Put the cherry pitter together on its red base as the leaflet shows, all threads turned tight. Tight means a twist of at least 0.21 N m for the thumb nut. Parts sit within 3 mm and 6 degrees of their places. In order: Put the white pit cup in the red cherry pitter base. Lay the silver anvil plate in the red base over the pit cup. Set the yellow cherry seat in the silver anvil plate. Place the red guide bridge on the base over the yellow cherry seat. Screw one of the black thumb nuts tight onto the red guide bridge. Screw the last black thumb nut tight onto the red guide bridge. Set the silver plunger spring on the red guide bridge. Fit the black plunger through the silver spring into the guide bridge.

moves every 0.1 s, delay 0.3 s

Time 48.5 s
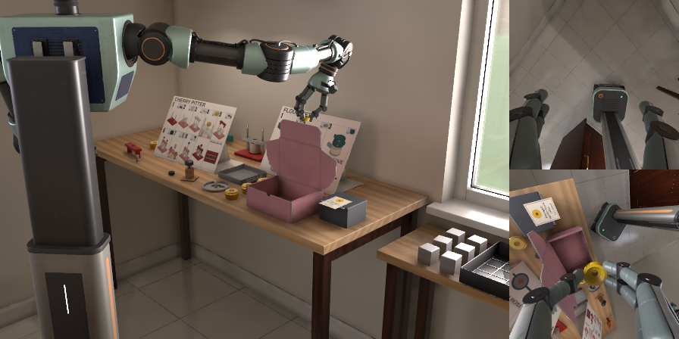C518 R543600701458591497420462454026t500478645i512520646m488521646e513547643 L333644753500600500600500490126t500575645i512426647m488426647e325610677

B507500504
B515500508
B524500512
R498500503500500500500 B532500516
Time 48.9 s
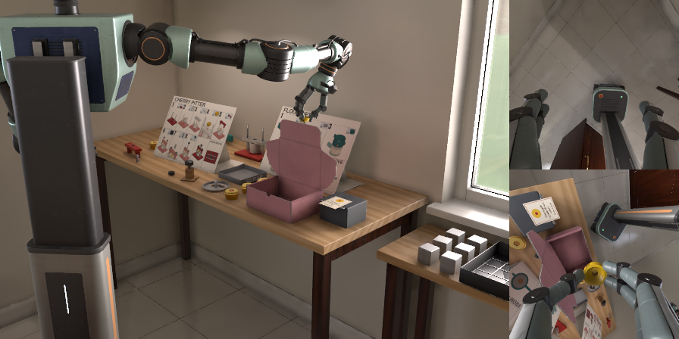C518 R542600701458591497420462454026t500478645i512520646m488521646e513547643 L332644753500600500600500490126t500575645i512426647m488426647e325610677

B540500521
B546500525
B551501528
R498498499 B557501530
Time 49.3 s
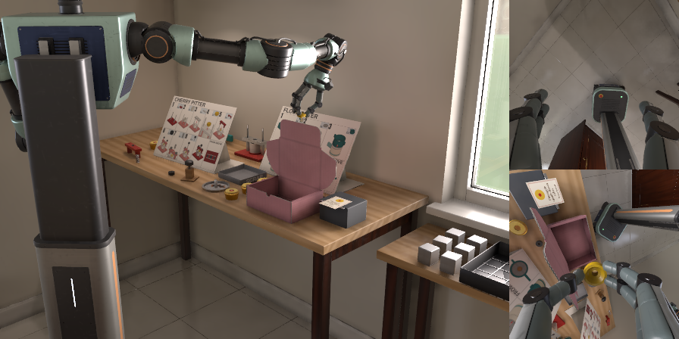C518 R541599714458591496421462451026t500478645i512520646m488521646e514547656 L329644759500600500600500493126t500575645i512426647m488426647e324610685

B560501532
B562501533
B565501535
B566501535
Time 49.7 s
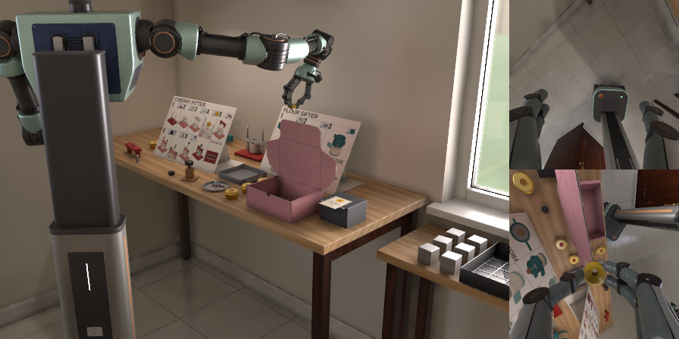C518 R535600749459591492426462445026t500478645i512520646m488521646e513546689 L321644777500600500600500501126t500575645i512426647m488426647e322610702

B566501535
B565502535
B562502533
B560501532
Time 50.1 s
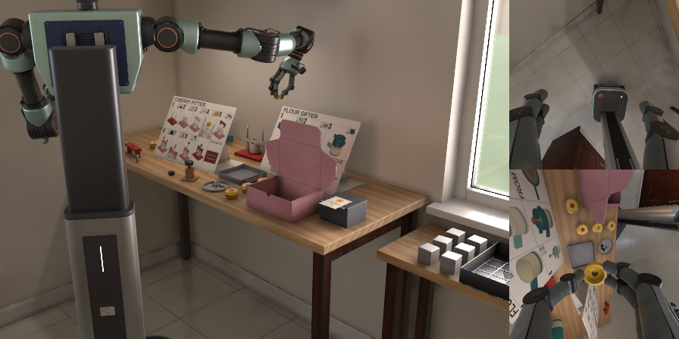C518 R524600793460591488432462438026t500478645i512520646m488521646e508546730 L308644799500600500599500511126t500575645i512426647m488426647e317610724

B555500530
B549500527
B545501524
B537501519
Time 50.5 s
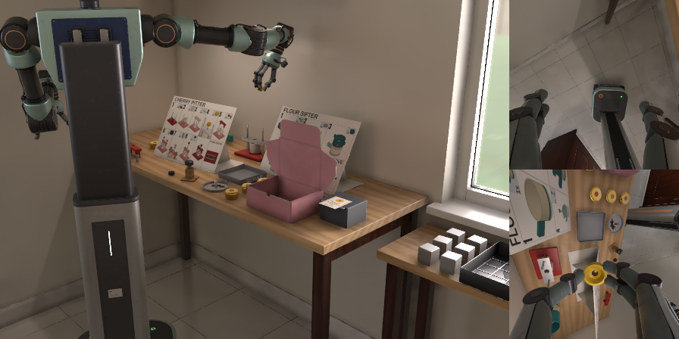C518 R509600834461591484438462432026t500478645i512520646m488521646e499546769 L293644818500600500598500521126t500575645i512426647m488426647e309610744

B530500516
B522500512
B515500508
hold
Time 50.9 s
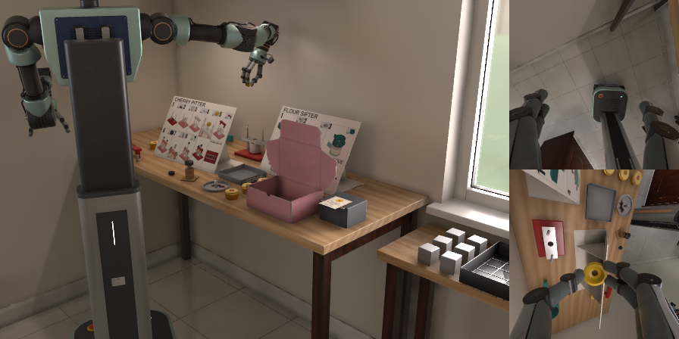C518 R495600863463591481443461427026t500478645i512520646m488521646e490546797 L281644832500600500596500528126t500575645i512426647m488426647e303610758

hold
hold
hold
hold
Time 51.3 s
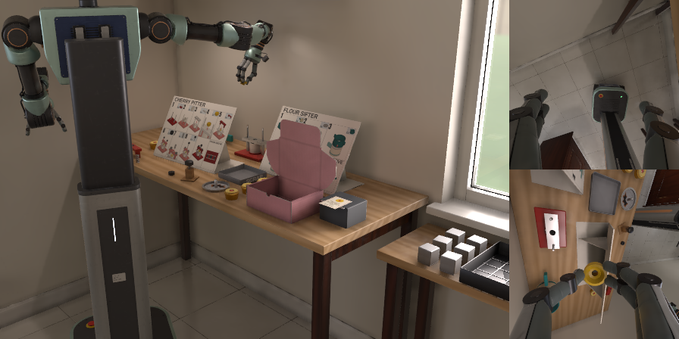C518 R490600872463591480445462426026t500478645i512520646m488521646e487546807 L277644836500600500595500531126t500575645i512426647m488426647e300610763

hold
hold
hold
hold
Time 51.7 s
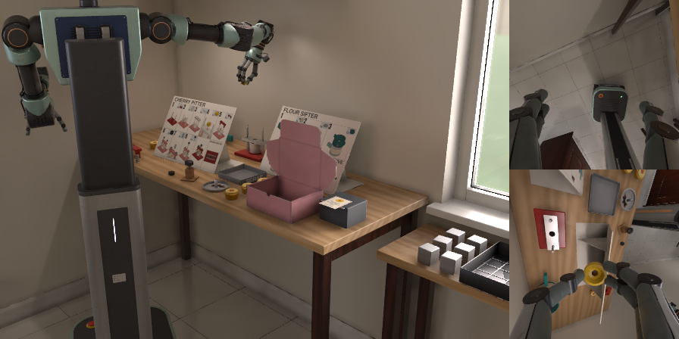C518 R490599871463591481445462426026t500478645i512520646m488521646e487546807 L277644835500600500595500531126t500575645i512426647m488426647e300610763

hold
hold
R500506499501501498500
R502515501502501496500
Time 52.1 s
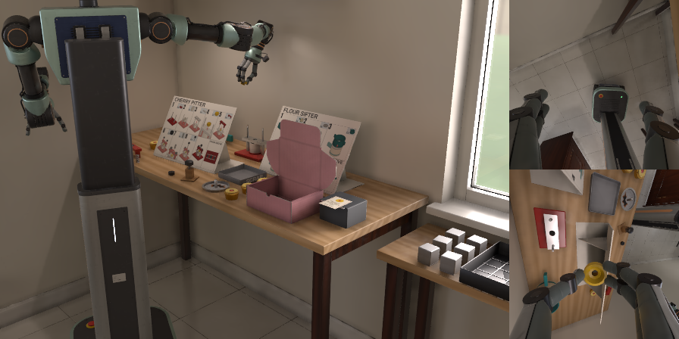C518 R490600871463591480445462426026t500478645i512520646m488521646e487546807 L277644835500600500595500531126t500575645i512426647m488426647e300610763

R505524502503502494500
R507532503504503492500
R510541504505504490500
R511549506506504488500
